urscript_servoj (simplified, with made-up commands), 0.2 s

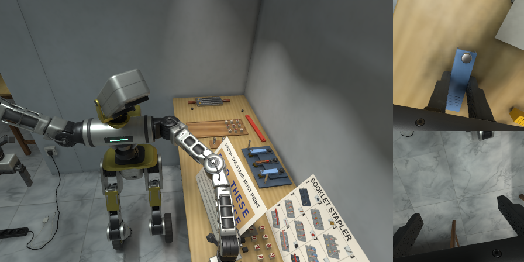R joints 3 124 20 111 130 -96 29, 318 -341 328, 0 0 -100, 0 100 0, 110. L joints 87 37 -109 44 104 -74 21, 577 380 18, 0 0 -100, -27 96 0, 24. Torso joints 368. Base. Camera 932 192 1009, -77 14 -63, 15 99 4
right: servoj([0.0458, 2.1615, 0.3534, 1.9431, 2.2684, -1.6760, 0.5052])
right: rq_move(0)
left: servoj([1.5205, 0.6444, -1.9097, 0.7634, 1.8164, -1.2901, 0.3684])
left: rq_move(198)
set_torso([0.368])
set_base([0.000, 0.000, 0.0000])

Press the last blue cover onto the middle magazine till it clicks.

right: servoj([0.0467, 2.1606, 0.3529, 1.9439, 2.2679, -1.6760, 0.5055])
left: servoj([1.5596, 0.6628, -1.9023, 0.7969, 1.8068, -1.3255, 0.3841])
left: rq_move(214)
